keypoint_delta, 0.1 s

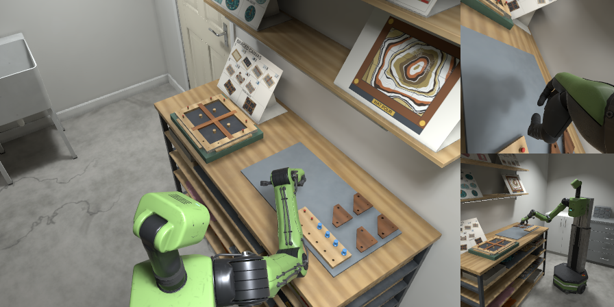R 196 1193 1010, 27 96 -1, 31 -8 95, 9, tips 18 30 106, 18 64 108, 7 43 74, -10 40 66. Base. Camera 1294, -4 70 72, 100 6 0

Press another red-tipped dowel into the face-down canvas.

R499500502502500503499501495t500500500i500500500m500500500r500500500 B477501471
